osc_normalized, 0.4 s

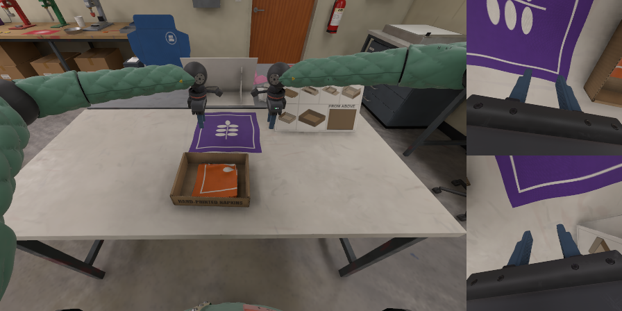R 819 -167 116, 0 0 -100, 100 -1 0, 43. L 821 140 116, 0 0 -100, -100 1 0, 42. Base. Head 0 45. Camera 148 2 590, 70 0 -71, 0 -100 0

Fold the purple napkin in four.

[-0.002, 0.001, 0.002, 0.000, 0.000, 0.000, 0.22, -0.002, 0.001, 0.002, 0.000, 0.000, 0.000, 0.24, 0.207, 0.251, 0.002, 0.000, 0.000]
